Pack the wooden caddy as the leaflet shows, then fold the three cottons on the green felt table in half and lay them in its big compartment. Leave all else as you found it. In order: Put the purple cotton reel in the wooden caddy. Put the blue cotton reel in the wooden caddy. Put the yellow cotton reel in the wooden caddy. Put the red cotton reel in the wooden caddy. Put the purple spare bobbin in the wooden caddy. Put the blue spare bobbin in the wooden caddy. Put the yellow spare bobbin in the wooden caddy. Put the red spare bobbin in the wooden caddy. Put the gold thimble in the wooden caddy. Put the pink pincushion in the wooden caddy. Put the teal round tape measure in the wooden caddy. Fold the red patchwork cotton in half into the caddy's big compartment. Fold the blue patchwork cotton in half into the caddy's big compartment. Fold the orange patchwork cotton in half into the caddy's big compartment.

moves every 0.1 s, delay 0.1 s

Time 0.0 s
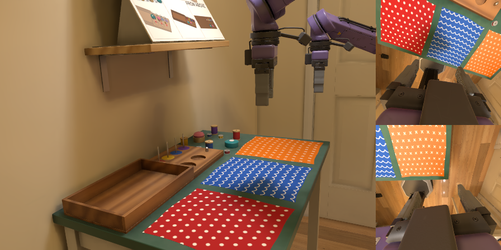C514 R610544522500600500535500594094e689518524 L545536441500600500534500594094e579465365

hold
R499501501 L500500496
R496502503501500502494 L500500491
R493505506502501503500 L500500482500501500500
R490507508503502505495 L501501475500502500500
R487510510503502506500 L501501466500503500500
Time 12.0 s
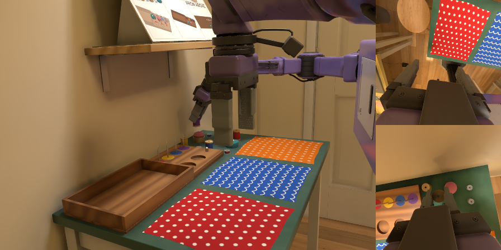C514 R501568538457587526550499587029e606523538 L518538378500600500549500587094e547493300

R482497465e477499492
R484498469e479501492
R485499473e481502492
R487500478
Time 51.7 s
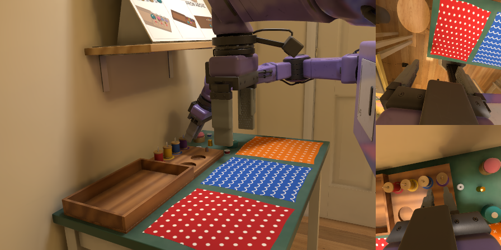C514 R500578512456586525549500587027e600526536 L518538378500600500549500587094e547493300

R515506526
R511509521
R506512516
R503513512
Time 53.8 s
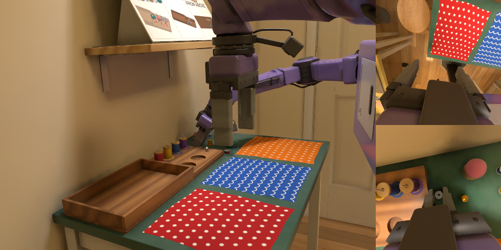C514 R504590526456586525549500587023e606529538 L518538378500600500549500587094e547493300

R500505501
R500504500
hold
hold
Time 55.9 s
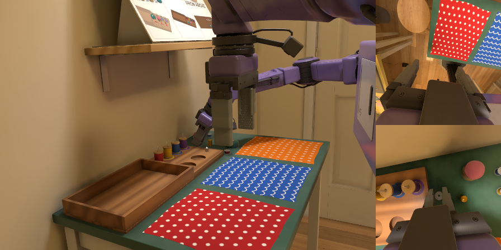C514 R504585526456586525549500587020e607527539 L518538378500600500549500587094e547493300

R493463496500500500497e493491498
R487469493500500499497
R482480490500500499497
R478490488500501500497
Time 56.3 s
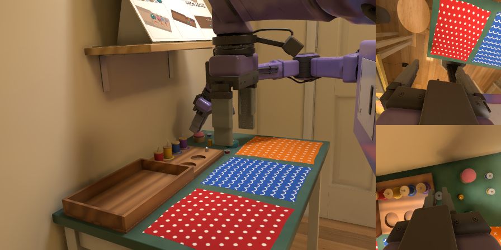C514 R501572524457587525549500587020e603524537 L518538378500600500549500587094e547493300

R477497487500500500497
R479500488500500500497
R484500490500500500497
R489500493
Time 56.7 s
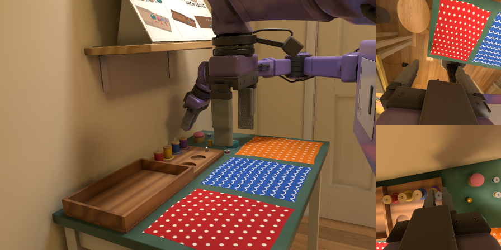C514 R493571520457587525550500587020e595523534 L518538378500600500549500587094e547493300

R493500496
R496500498
R498500499
R499501500
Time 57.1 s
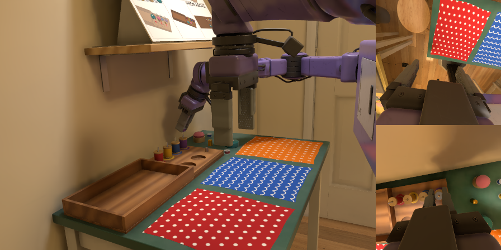C514 R490571518457587525550500587020e593523532 L518538378500600500550500587094e547493300

hold
R500502500
hold
hold
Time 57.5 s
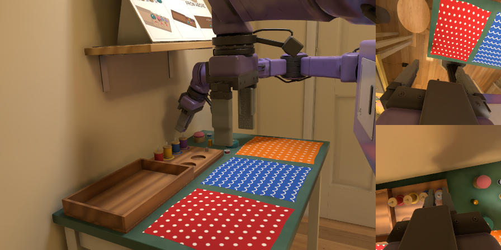C514 R490571518457587525550500587020e593523532 L518538378500600500549500587094e547493300

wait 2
R501501500
hold
R501502500500500500497
R500503500500500500497
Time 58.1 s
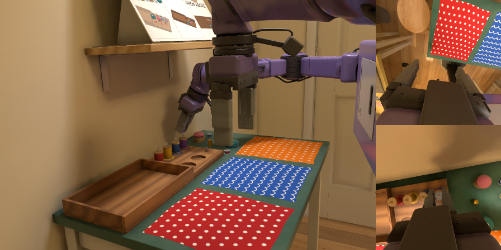C514 R490572518457587525550500587020e593523532 L518538378500600500549500587094e547493300

R500504500500500500497
R500504500500500500497
R500505500500500501497
R500506500500500501497
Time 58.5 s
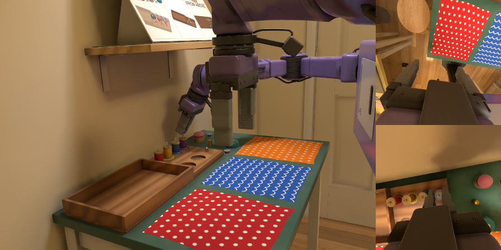C514 R490573518457587525550500587020e593523532 L518538378500600500549500587094e547493300

R500506500500500500497
R500506500500500500497
R500505500
R500504500500500500497
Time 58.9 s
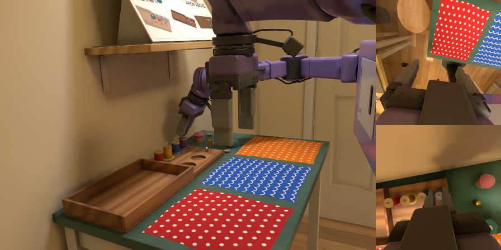C514 R490576518457587525550500587020e593524532 L518538378500600500549500587094e547493300

R500503500500500500497
Re501506500
R501502500500500500497
R501501500500500500497
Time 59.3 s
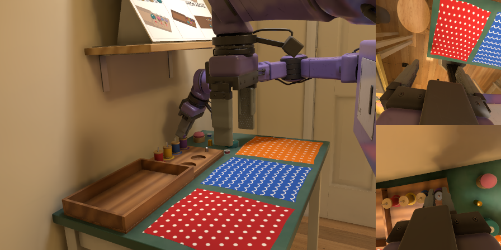C514 R490577518457587525550500587020e593526532 L518538378500600500549500587094e547493300

R500501500500500500497
R500500500500500500497
R500500500500500500497
hold
R500499500500500500510
hold
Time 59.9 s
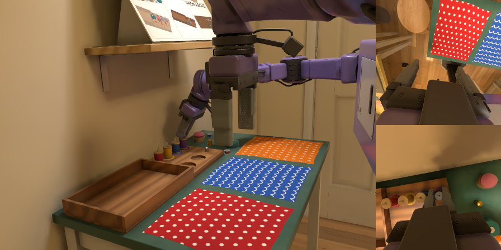C514 R490577518457587525550500587020e593526532 L518538378500600500549500587094e547493300

hold
hold
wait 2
R502496498
R505491497
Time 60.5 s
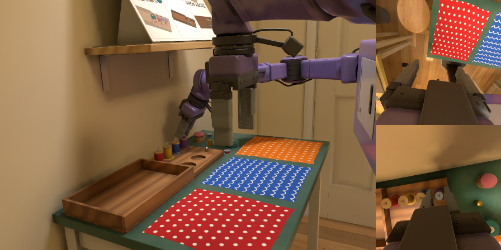C514 R490577518457587525550500587030e593526532 L518538378500600500549500587094e547493300

R509485497
R512483500
R516487511
R519495524
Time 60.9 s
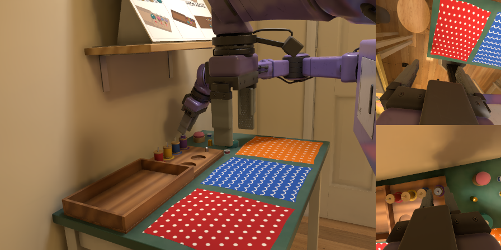C514 R494571518456586525550500587030e597523534 L518538378500600500549500587094e547493300

R521501537
R522503543e531503511
R524504545e533505510
R524504545e530506508
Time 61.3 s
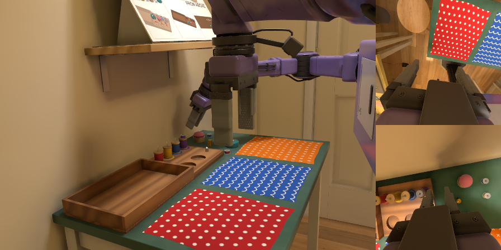C514 R502572533456587525550500587030e607524539 L518538378500600500550500587094e547493300

R524503544
R524504544
R523504542
R521505540
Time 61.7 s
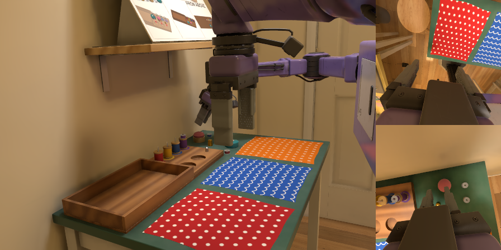C514 R510573549456587525550500587030e618524541 L518538378500600500550500587094e547493300

R517509535
R514513528
R511518522
R508519517
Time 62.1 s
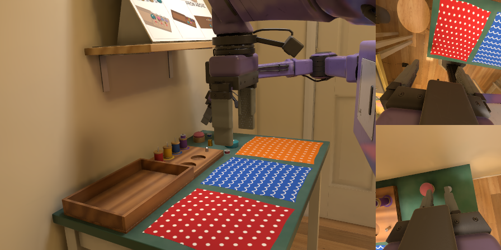C514 R516578560456587525550500587030e623525542 L518538378500600500549500587094e547493300

R507519514
R505515511
R504511508
R503508506
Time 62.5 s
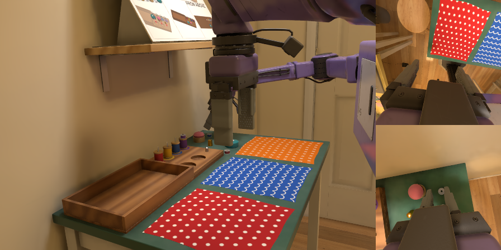C514 R518584565457587525550500587030e624526542 L518538378500600500549500587094e547493300

hold
R501502501
R500501500
hold
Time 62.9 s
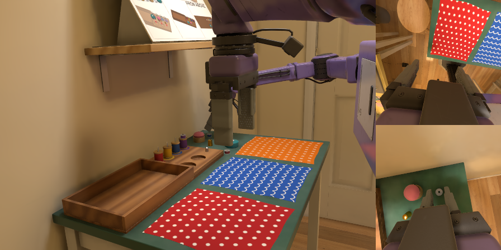C514 R518585566457587525550500587030e625526542 L518538378500600500549500587094e547493300

hold
hold
R499504501
R498509502
R497513502
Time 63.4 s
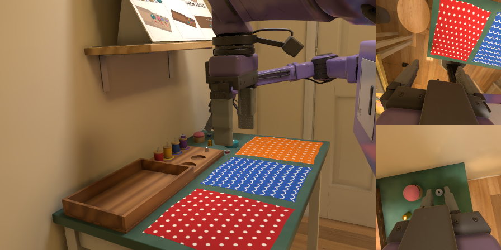C514 R518586566457587525550500587030e624526542 L518538378500600500549500587094e547493300

R496514502
R497511502e497507499
R498508501
R499505501
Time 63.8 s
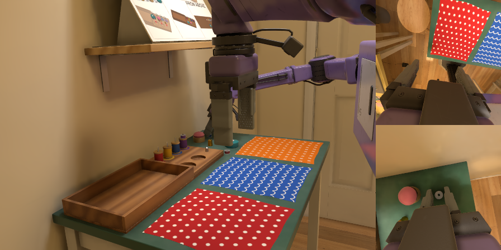C514 R517591567457587525550500587030e622529542 L518538378500600500549500587094e547493300

hold
hold
hold
R500500500500500500497
R500500500500500500497
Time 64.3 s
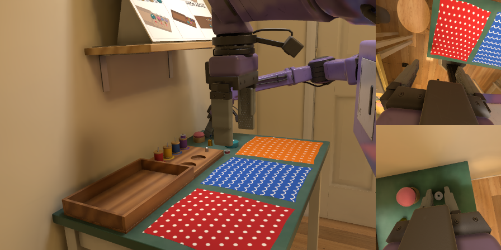C514 R516591567457587525550500587029e622529541 L518538378500600500549500587094e547493300

R500500500500500500497
R500500500500500500497
R500500500500500500497
R500500500500500500497
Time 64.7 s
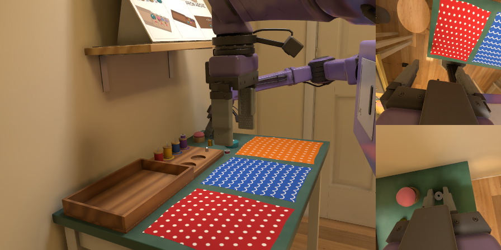C514 R516592567457587525550500587023e622529541 L518538378500600500549500587094e547493300

R500500500500500500497
R500500500500500500497
hold
R500500500500500500497
R500500500500500500497
R500500500500500500497
R500500500500500500497
R500500500500500500497
R500500500500500500497
R500500500500500500497
R500497500500500500497
R500491499500500500497
R499483499500500500497
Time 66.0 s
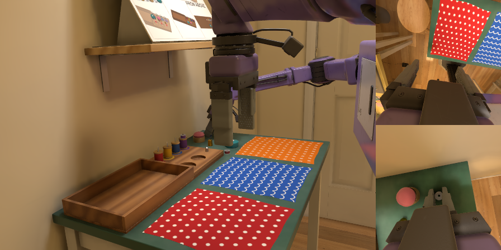C514 R516591567457587525550500587020e622528542 L518538378500600500549500587094e547493300

R499476498500500500497
R497471495500500500497
R494469490500500500497
R489472480500500500497
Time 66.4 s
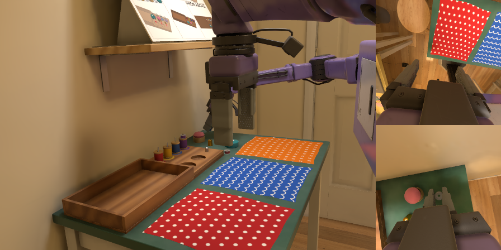C514 R516582566457587525550500587020e622526542 L518538378500600500549500587094e547493300

R483480468500500500497
R478486459500500500497
R475489455e477498497
R475489454e475499496
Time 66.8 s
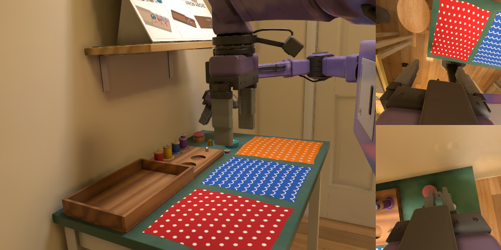C514 R510575554456586525550500587020e616524541 L518538378500600500549500587094e547493300

R475489454e473500494
R475490455
R475492455
R475495456
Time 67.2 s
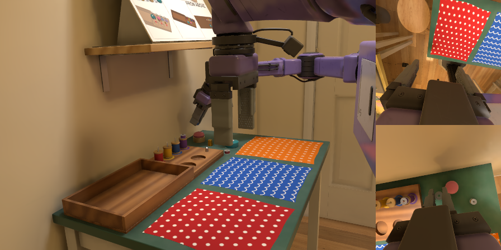C514 R501571537456586525550500587020e606523538 L518538378500600500549500587094e547493300

R475497457e467498488
R476499460500500500497e469500487
R478500464500500500497e472501487
R481500468500500500497e475500487
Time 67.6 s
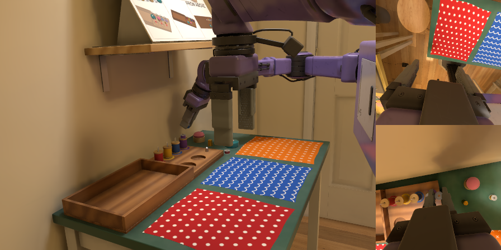C514 R492570521457587525550500587020e594523533 L518538378500600500549500587094e547493300

R483501472500500500497
R486501476500500500497
R488501480500499500497
R491501484500499500497
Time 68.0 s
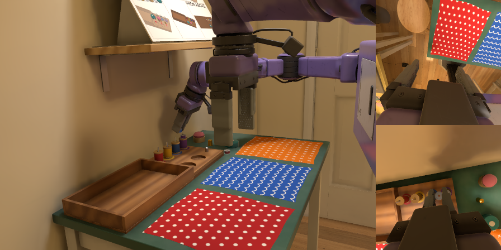C514 R486570511457587525550500587020e587522529 L518538378500600500549500587094e547493300

R493501489500500501497
R496501493500500501497
R498501496500500500497
R499501498500500500497
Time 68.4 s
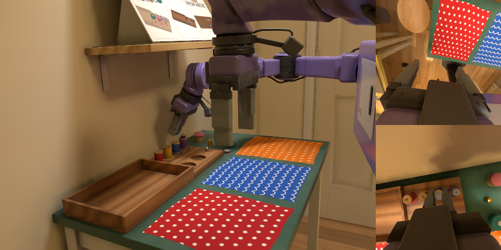C514 R484571507456586525550500587020e585522527 L518538378500600500550500587094e547493300

R499501499500500500497
R500501500500500500497
R500501500500500500497
R501501500500500500497
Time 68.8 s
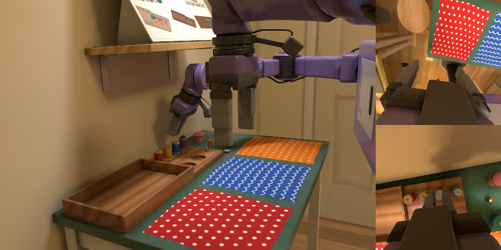C514 R484571507457586525550500587020e584522527 L518538378500600500549500587094e547493300

R500500500500500500497
R500500500500500500497
R500500500500500500497
R500500500500500500497
R500500500500500500497
R500500500500500500497
R500500500500500500497
R500501500500500500497
R500502500500500500497
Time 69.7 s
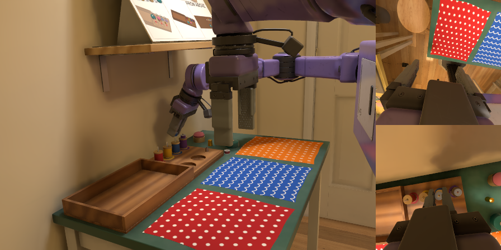C514 R484572507457586525550500587020e584522527 L518538378500600500549500587094e547493300

R501503500500500500497
R501503500500500500497
R500504500500500500497
R500505500500500500497
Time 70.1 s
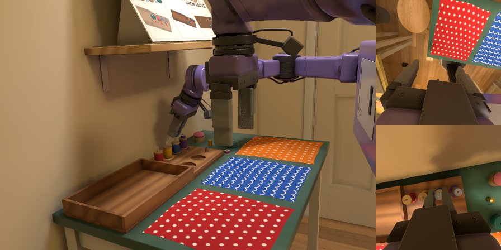C514 R484573507457587525550500587020e584522527 L518538378500600500549500587094e547493300

R500506500500500500497e501506500
R500506500500500500497
R500506500500500500497
R500505500500500500497
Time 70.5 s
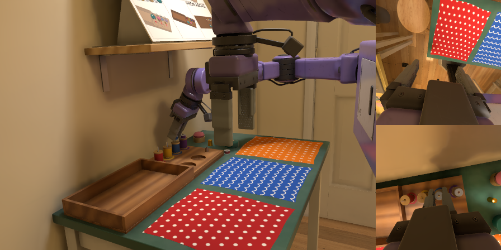C514 R484575507457587525550500587020e584524527 L518538378500600500549500587094e547493300

R500505499500500500497
R500504500500500500497
R500503500500500500497
R500502500500500500497
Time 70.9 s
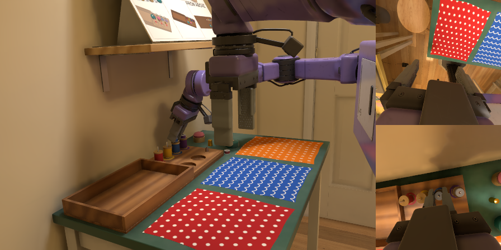C514 R484577507457587525550500587020e584525527 L518538378500600500549500587094e547493300

R500501500500500500497
R500500500500500500497
R501500500500500500497
R501500500500500500497
R500500500500500500497
R500500500500500500497
R500500500500500500510
hold
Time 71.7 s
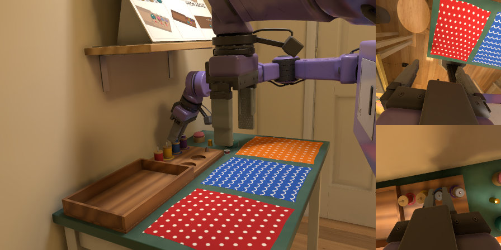C514 R484577507457587525550500587020e584525527 L518538378500600500549500587094e547493300

hold
hold
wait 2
R503495498
R506490497
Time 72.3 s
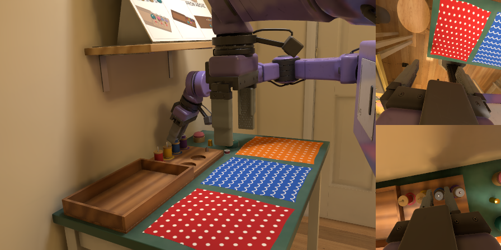C514 R484577506457587525550500587030e584525527 L518538378500600500549500587094e547493300

R510484496
R513482498
R519487508e518497512
R524494520e526501516
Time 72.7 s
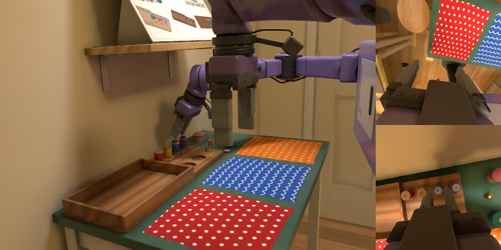C514 R489571506456586525550500587030e588522529 L518538378500600500549500587094e547493300

R530502532e535504520
R532504537e539503519
R534506539e542502518
R534506539e543502515
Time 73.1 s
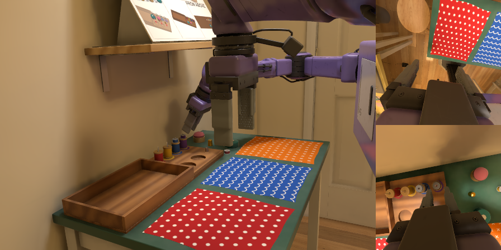C514 R500572519456586525550500587030e601523537 L518538378500600500550500587094e547493300

R534506540e541503512
R534506540e542503510
R534505540e541502507
R534506539
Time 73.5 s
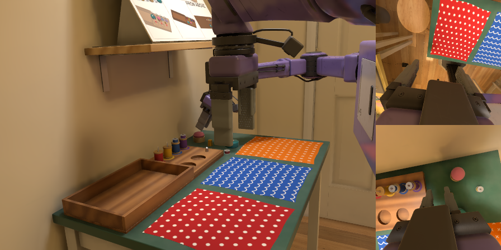C514 R512574534456586525550500587030e617524541 L518538378500600500549500587094e547493300

R532505537
R530506535
R526507532
R522510528
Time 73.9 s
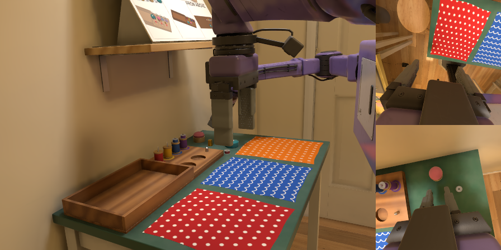C514 R523576547456586525550500587030e630524542 L518538378500600500549500587094e547493300

R516513524
R512516520
R508516517
R507514513
